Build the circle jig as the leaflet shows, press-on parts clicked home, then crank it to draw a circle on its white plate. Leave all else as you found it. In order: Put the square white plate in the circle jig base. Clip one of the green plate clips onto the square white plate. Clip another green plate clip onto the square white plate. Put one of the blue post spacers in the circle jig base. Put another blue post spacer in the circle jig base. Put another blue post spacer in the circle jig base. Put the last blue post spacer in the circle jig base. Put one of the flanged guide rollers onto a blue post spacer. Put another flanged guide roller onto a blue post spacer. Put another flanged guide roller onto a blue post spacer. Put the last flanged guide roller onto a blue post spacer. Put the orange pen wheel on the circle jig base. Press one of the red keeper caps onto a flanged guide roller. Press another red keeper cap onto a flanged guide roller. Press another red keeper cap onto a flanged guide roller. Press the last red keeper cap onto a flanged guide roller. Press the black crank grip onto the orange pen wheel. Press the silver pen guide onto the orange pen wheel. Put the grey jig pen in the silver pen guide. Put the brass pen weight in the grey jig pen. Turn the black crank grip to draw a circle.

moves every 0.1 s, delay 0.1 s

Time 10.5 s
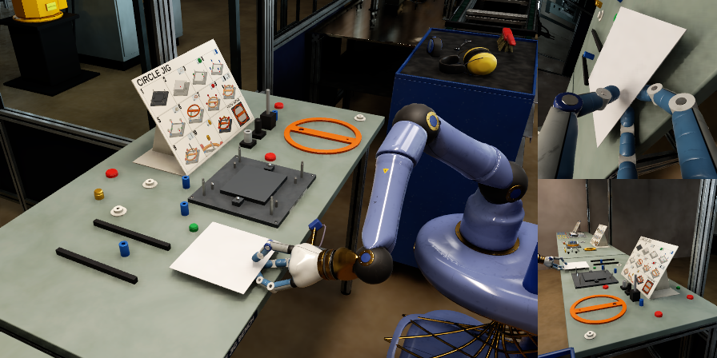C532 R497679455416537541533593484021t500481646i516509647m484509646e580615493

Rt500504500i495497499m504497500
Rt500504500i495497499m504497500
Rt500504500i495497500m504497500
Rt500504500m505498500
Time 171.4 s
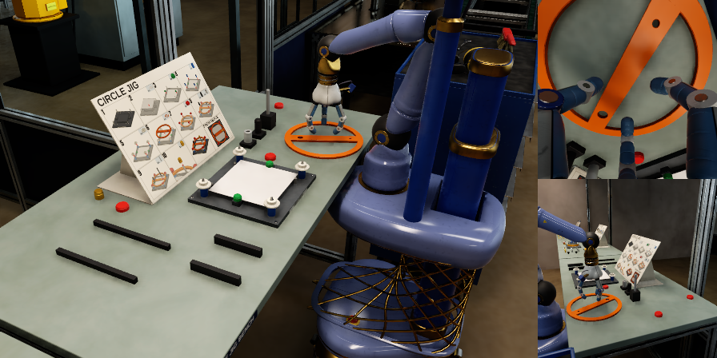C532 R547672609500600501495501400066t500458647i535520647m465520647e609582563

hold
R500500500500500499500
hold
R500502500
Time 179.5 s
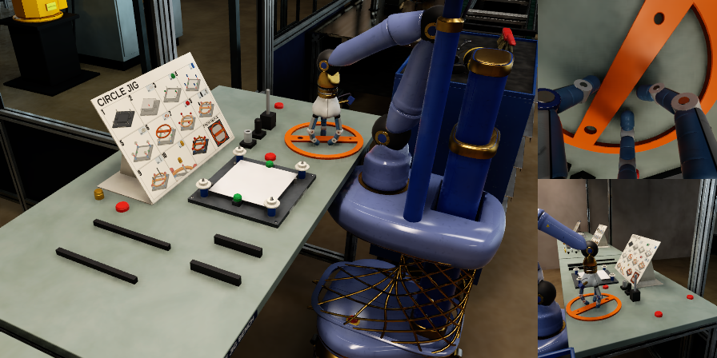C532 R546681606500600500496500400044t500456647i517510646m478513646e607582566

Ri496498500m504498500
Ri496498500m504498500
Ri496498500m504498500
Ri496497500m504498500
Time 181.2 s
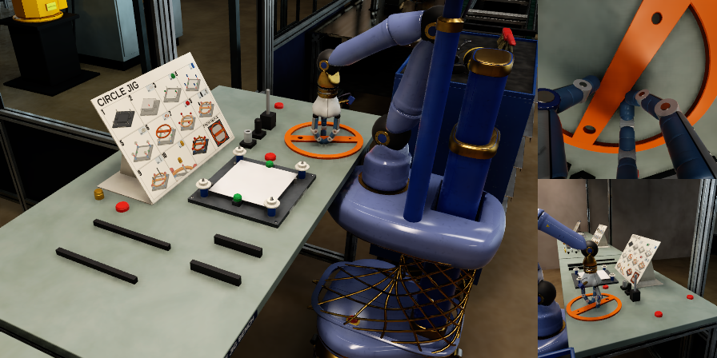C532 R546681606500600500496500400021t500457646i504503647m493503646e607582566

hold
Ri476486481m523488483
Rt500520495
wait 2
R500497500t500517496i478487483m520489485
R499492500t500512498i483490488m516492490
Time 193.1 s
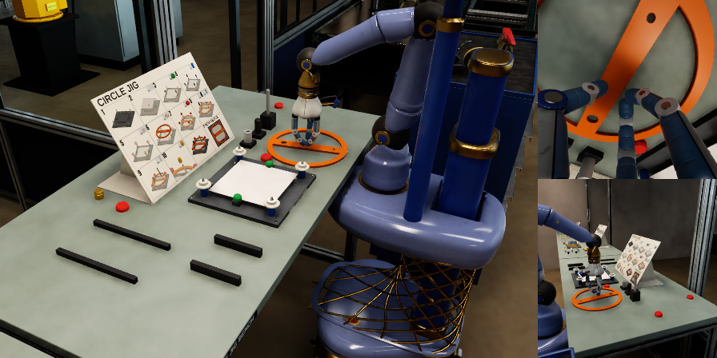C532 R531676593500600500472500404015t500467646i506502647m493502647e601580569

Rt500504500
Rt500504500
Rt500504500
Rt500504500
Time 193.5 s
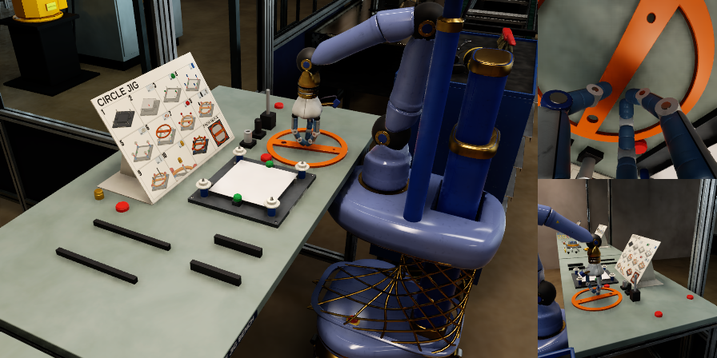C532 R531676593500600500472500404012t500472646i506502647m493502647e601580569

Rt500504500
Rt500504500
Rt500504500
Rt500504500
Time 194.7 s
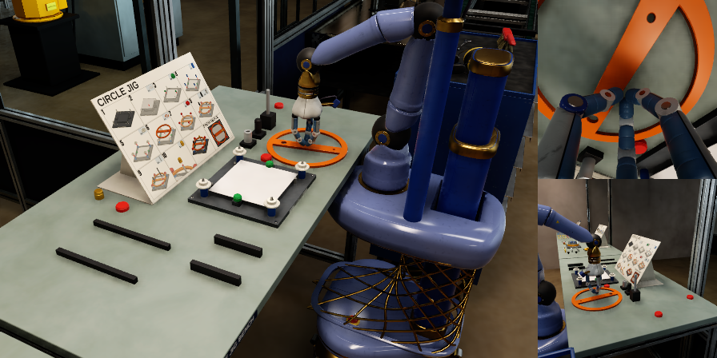C532 R531676593500600500472500404002t500486646i506502647m493502647e601580569

Rt500492500i512508499m488508499
Rt500486500i516510499m484510499
Rt500483500i518510500m483511500
Rt500482500i518510500m483511500
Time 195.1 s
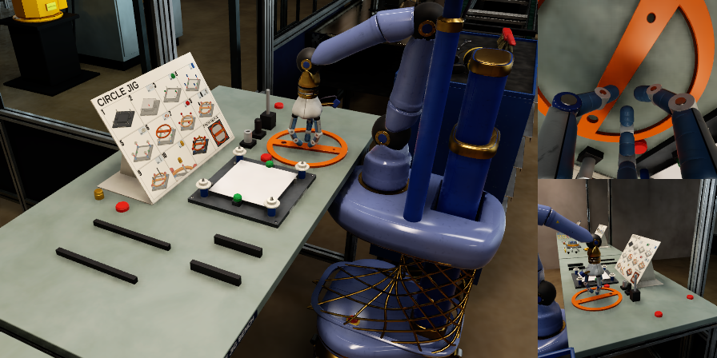C532 R531676593500600500472500404027t500477646i518510646m482510646e601580569

Rt500482500i517510500m483510500
Rt500482500i517510500m483510500
Rt500486500i514508500m486508500
Rt500491500
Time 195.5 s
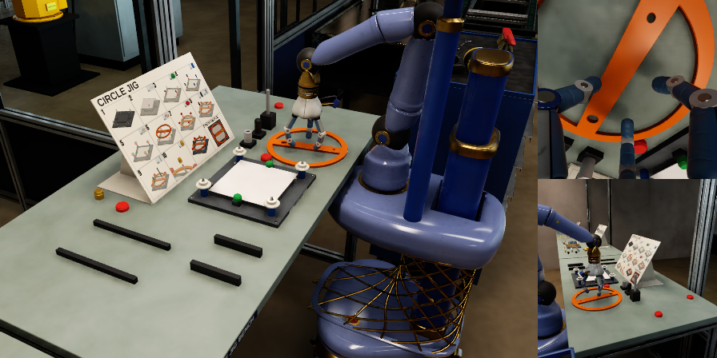C532 R531676593500600500472500404072t500455646i538522646m462522646e601580569

Ri504503500
hold
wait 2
R502501501
hold
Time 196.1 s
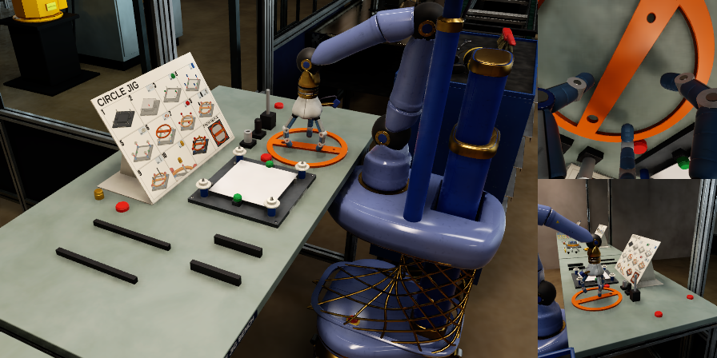C532 R531676593500600500472500404085t500449646i544525646m456526646e601580569

R501501500
hold
hold
hold
R500505500
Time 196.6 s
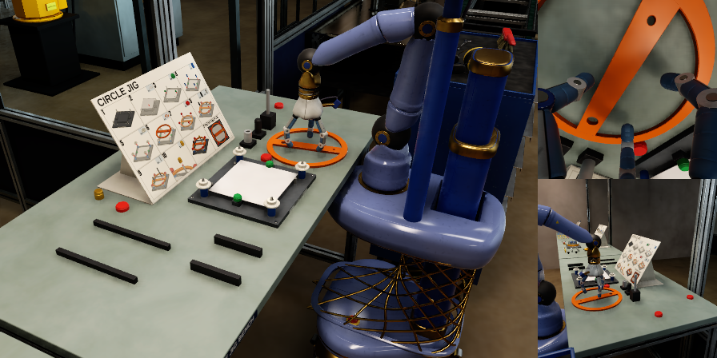C532 R531677593500600500472500404085t500449646i544525646m456526646e601580569

R500510500
R500511500
R501510500
R500506500
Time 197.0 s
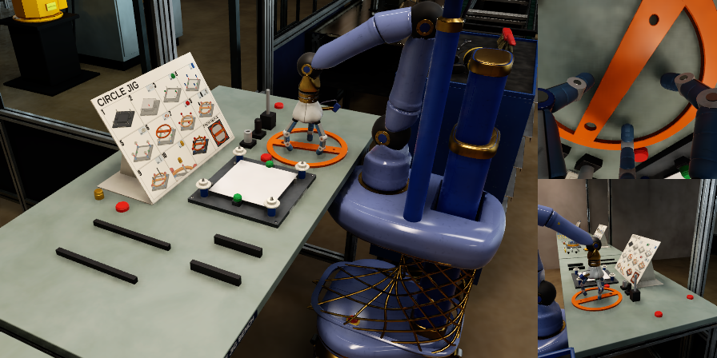C532 R531680593500600500472500404086t500449646i544525646m456526646e600580570

R500502500
hold
Rt500503500i498498500m503498500
R500501500501500500500t500505500i496497500m505497500
Rt500505500
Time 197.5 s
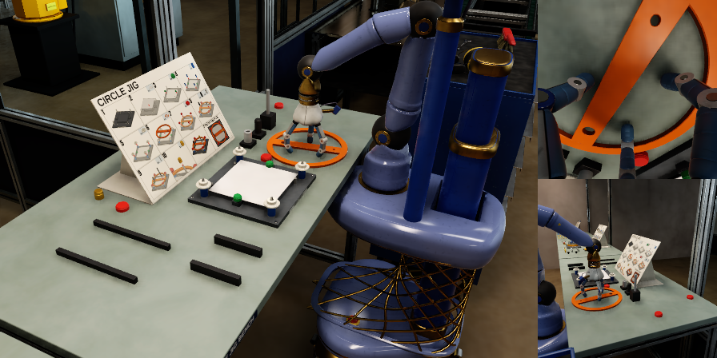C532 R531681593500600500472500404084t500450646i544525646m456525646e599580570

Rt500505500i495497500
Rt500505500m504498500
Rt500505500i495498500
Rt500499500i496498500m504498500
Rt500499500i496498501m504498501
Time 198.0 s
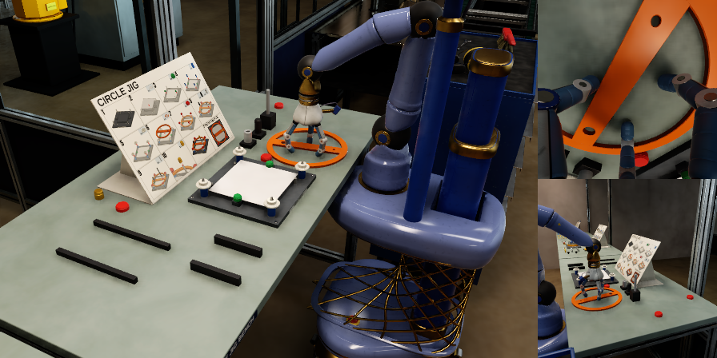C532 R531681593500600500472500404075t500456647i541523646m461523646e599580570

Ri496497501m504498501
Rm504498500
Ri496498500m504497500
Ri495498500m504497500
Rm504498500
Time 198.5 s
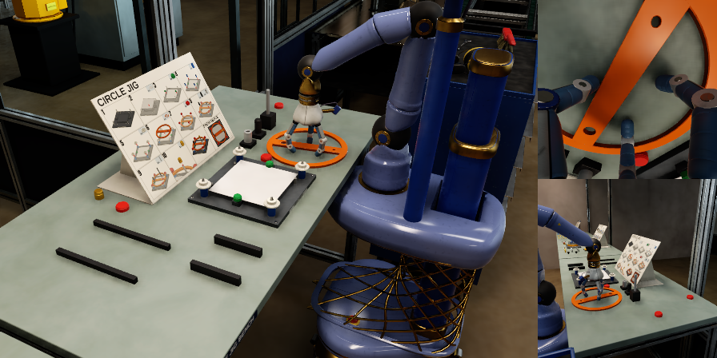C532 R531681593500600500472500404070t500456647i538522647m465520646e599580570

Ri496498500m504498500
Ri496497500m504498500
Ri496497500m504498500
Ri496497500m504498500
Ri496498500m504498500
Ri496498500m504498500
Ri496498500m504498500
Ri496497500m504498500
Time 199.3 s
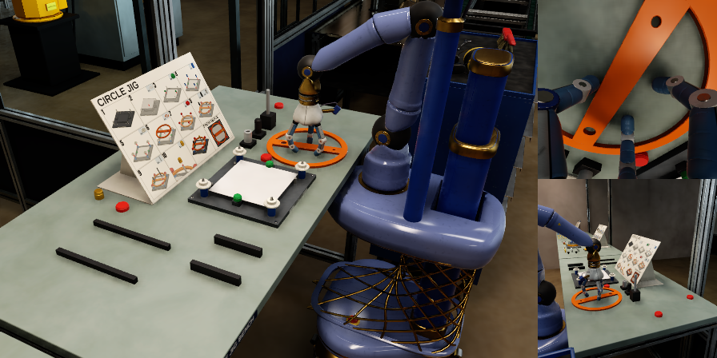C532 R531681593500600500472500404063t500456647i535520647m471517646e599580570

Ri496497500m504498500
Ri496497500m503498500
Ri496498500m503498500
Ri496498500m503498500
Ri496498500m503498500
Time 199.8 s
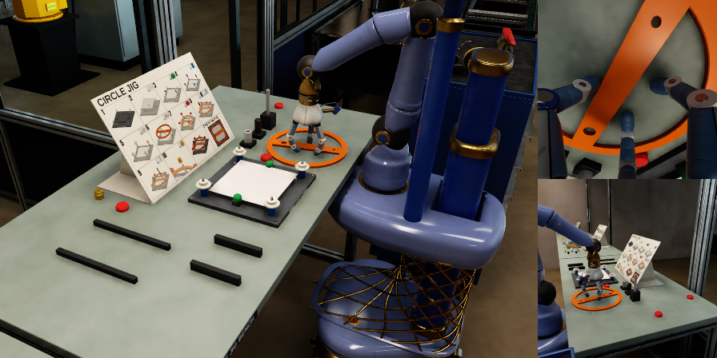C532 R531681593500600500472500404057t500456647i533519647m476514646e599580570

Ri496498500m503498500
Ri496498500m503498500
Ri496498500m503498500
Ri500499500m503498500
Ri501500500m503498500
Ri501500500m503498500
Rm503498500
Rm503498500
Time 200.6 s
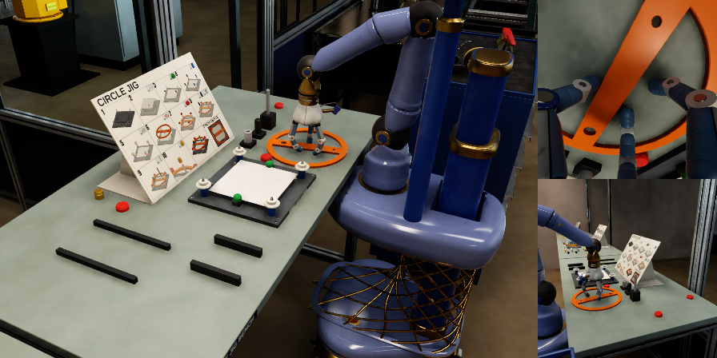C532 R531681593500600500472500404051t500456647i531518646m483510646e599580570

Rm503498500
Rm503498500
Rm503498500
Rm503498500
Rm503498500
Rm503498501
Rm503498501
Rm504498500
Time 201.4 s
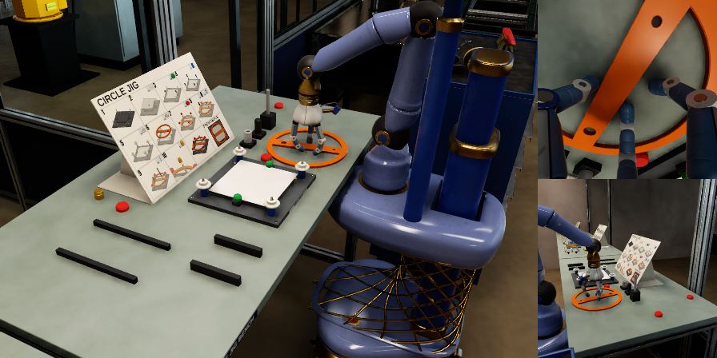C532 R531681593500600500472500404046t500456647i531518646m490506646e599580570

Rm504498500
Rm504498500
Rm504498500
Rt500502500i499500500m501499499
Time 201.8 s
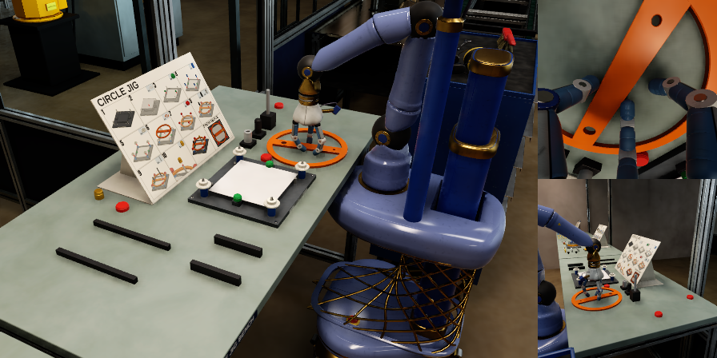C532 R531681593500600501472500404043t500455647i532518646m494504646e599580570

Rt500506499i494497499m504497497
Rt500509498i489494497m508495494
Rt500510498i488493497m509494494
Rm508494495
Rt500510499i495497499m505494497
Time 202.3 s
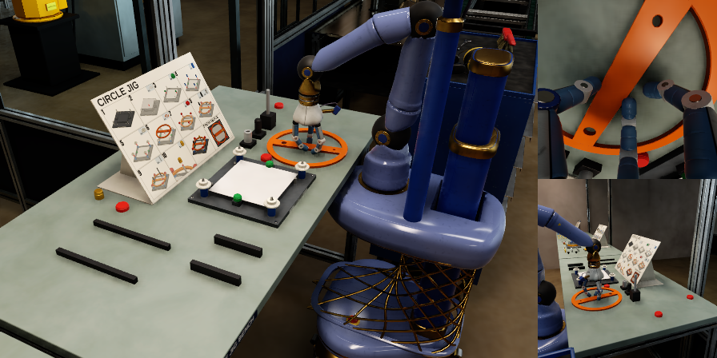C532 R531682593500600501472501404032t500458646i523513644m500503643e599580570

Rm503493498
Rt500510499
Rt500510498m501492498
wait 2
R500503500
R500505500
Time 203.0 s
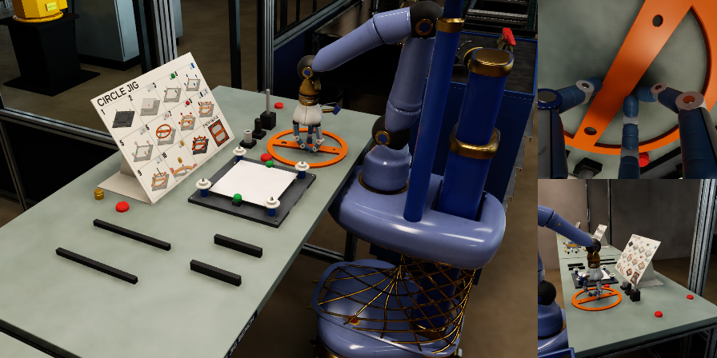C532 R531681593500600501472501404028t500459646i518510643m503503643e599580570

R500507500m500491498
R500509500
Rm502493497
hold
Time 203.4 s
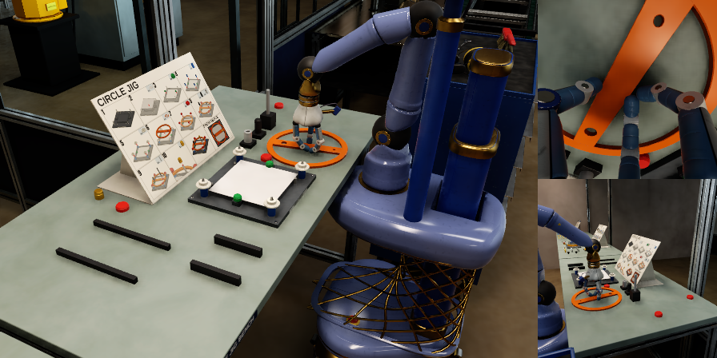C532 R531682593500600502471502404028t500459645i518510643m503504643e599580570

hold
R500505500t500504500m501496499
R500502499t500499500m499499500
R500499499i501501500m498500500
R500497500t500498500i502501500
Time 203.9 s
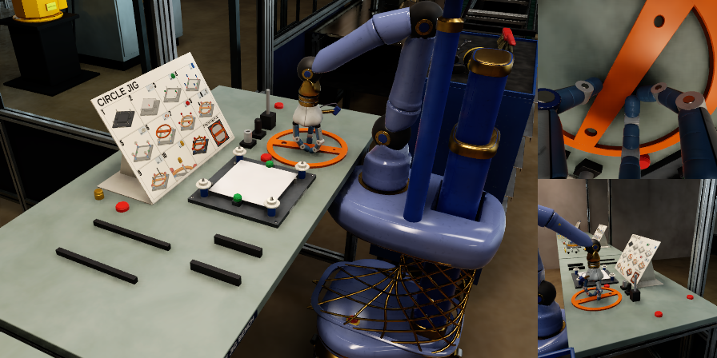C532 R531682593500600503472502404029t500459646i518511643m504505642e599580570

R499496500t500498500i503502500m497501500
Rt500497500i503502500m497501501
R498500498t500491501i511506502m485506503
R497501496t500486501i516509503m474511504
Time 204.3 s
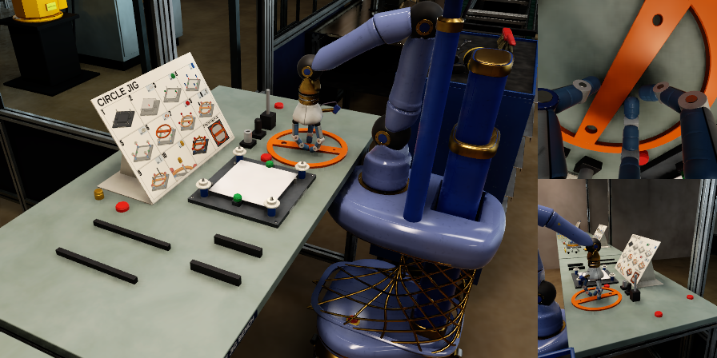C532 R531681593500600501472501404033t500457645i521512643m501505642e600580570

R498502497t500482501i520512503m466515503
R500503499t500484500i519511502m464517502
Rt500491500m472514501
R500502500t500497500i511506500m477512500
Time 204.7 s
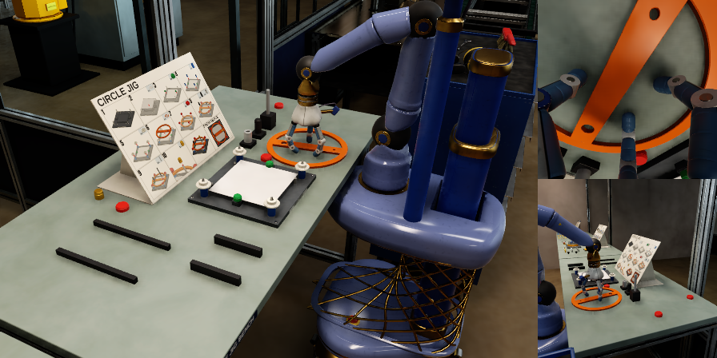C532 R530681592500600501472501404077t500438647i538522646m471518646e599580571

Rt500502500i509505500m483509499
Rt500504500i507504500m486507499
Rt500509500i499499500m500499500
Rt500510500i496498500m504497500
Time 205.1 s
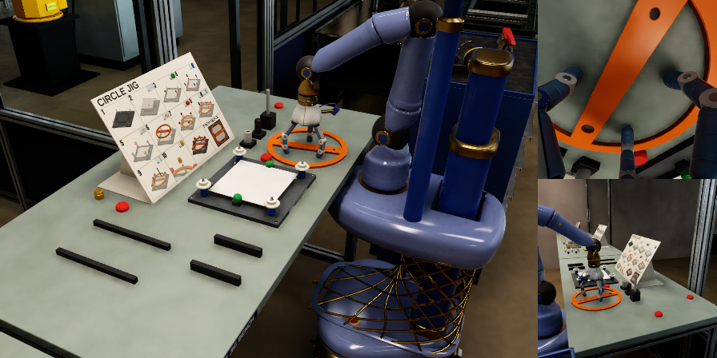C532 R530681592500600500472500404102t500437647i547527646m448530646e599580571

Rt500508500m505497501
Ri495497501m506497501
Ri495497501m506497501
hold
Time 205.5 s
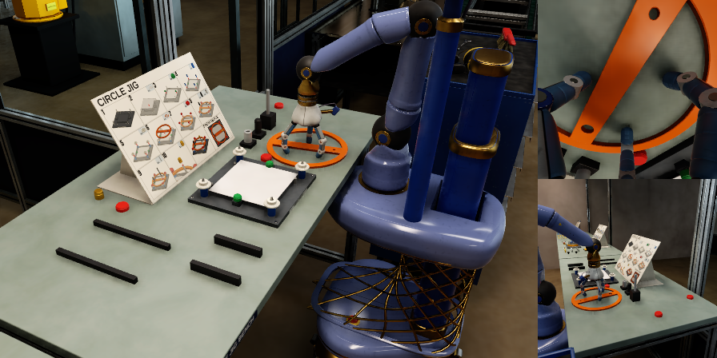C532 R530681592500600500472500404093t500447647i545526646m450528646e599580571

Rt500501500i495498500
Rt500503500m505498500
Ri496498500
Rt500505500i496497500
Rt500505500i496497500m505497500
Rt500505500
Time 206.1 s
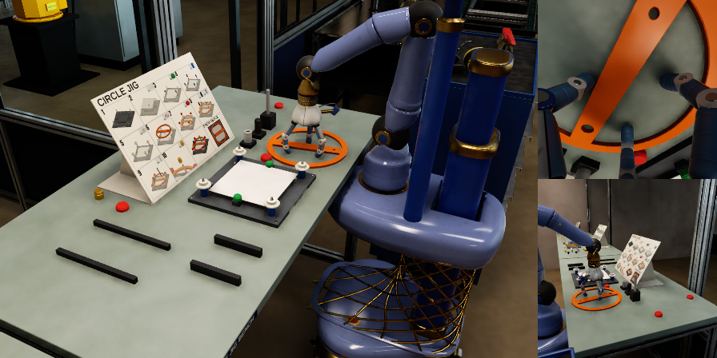C532 R530681592499600500472500404086t500449647i543525646m454526646e599580571

Rt500499500i496498500
Rt500499500i496498500m505497500
Ri496498500
Ri496498500
Ri496498500m504498500
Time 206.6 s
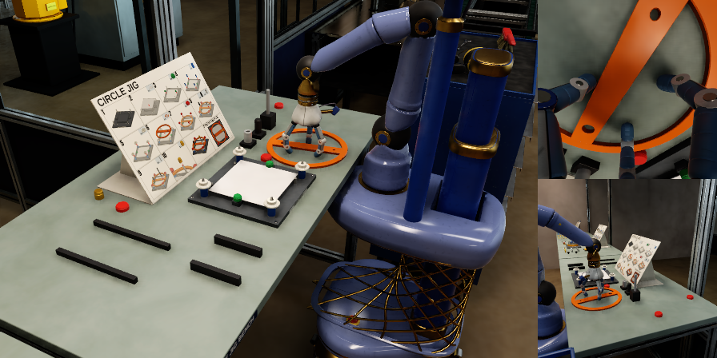C532 R530681592499600500472500404078t500452647i539523646m458524646e599580571

Rm504498501
Ri496498501
Ri496498501m504498501
Ri496498500m504497500
Ri496498500
Ri496497500m505497500
Ri496498500
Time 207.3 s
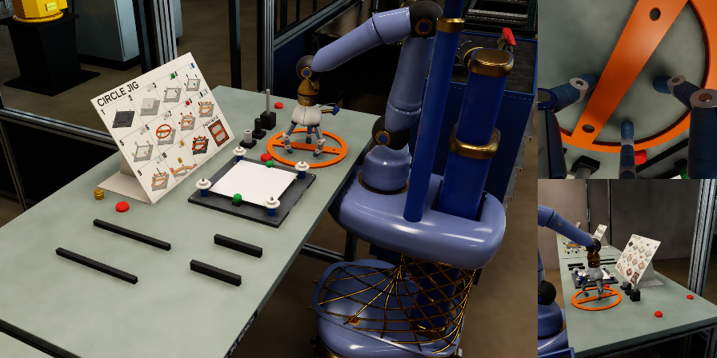C532 R530681591499600500472500404073t500452647i535520646m461522647e599580571

Ri496498500m504498500
Ri496498500m505498500
Ri496498500
Ri496498500m504498500
Ri496498500m504497500
Ri496498500m504497500
Ri496498500m504497500
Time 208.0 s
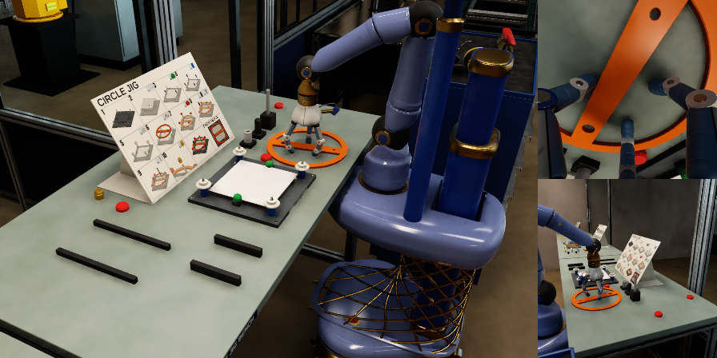C532 R530681592499600500472500404067t500452647i531518646m465521647e599580571

Ri496498500m504497500
Ri496498500m504498500
Ri496498500m504498500
Ri496498500m504498500
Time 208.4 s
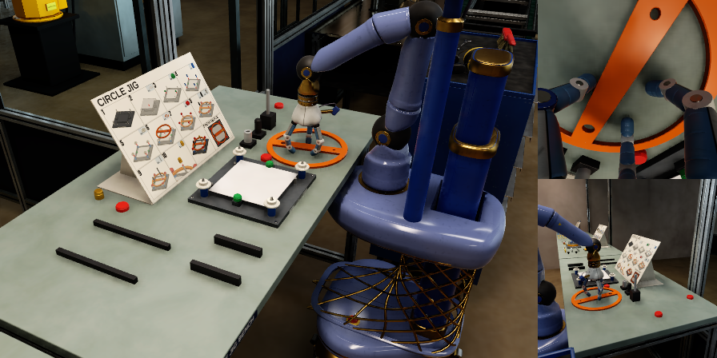C532 R530681592499600500472500404063t500452647i527516646m467519647e599580571

Ri497498500m504498500
Ri497498500m504497500
Ri497498500m504497500
Ri497498500m504497500
Ri497498500m504498500
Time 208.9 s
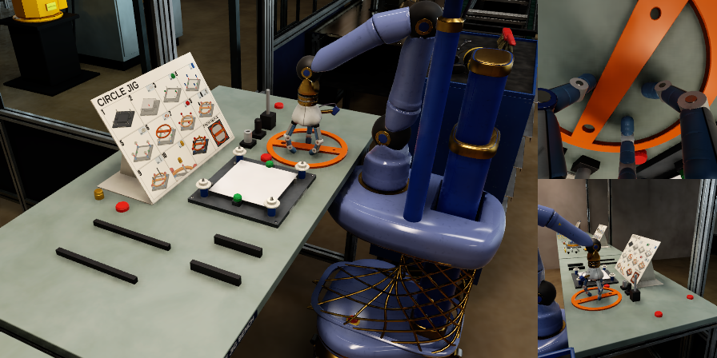C532 R530681592499600500472500404058t500452647i523513646m469518646e599580570

Ri497498500m504498500
Ri497498501m504498500
Ri497498501m504498500
Ri497498500m504498500
